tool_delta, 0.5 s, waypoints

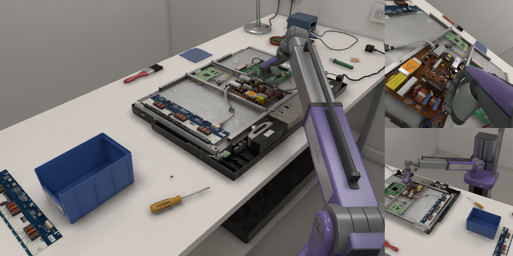R 300 715 1249, 7 97 -22, -70 21 69, 0, tips 18 40 103, 20 53 102, 7 33 70, -8 29 65, -17 31 57. Camera 1596, -1 59 80, 100 2 0

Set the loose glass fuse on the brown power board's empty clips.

R497495514t500504498i501497498m500500501r500500498l501500501
